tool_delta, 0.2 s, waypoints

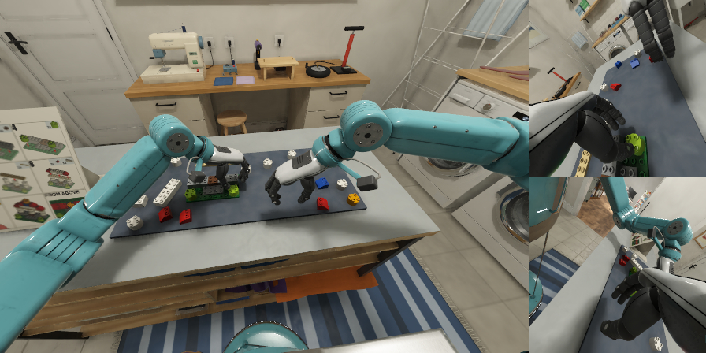R 60 354 255, 0 100 0, -100 0 6, 42, tips 15 18 124, 24 75 125, 7 75 125. L -88 394 350, 3 100 -1, -78 2 -63, 33, tips 15 -20 124, 24 -68 125, 6 -69 125. Base. Head -7 47. Camera 1316, 0 73 68, 100 0 0

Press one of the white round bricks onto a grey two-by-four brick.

R499500501500500500500t499500500i500500500m500500500 L491455488499501502512t500504500i500491500m500493501 B500501499 E501500
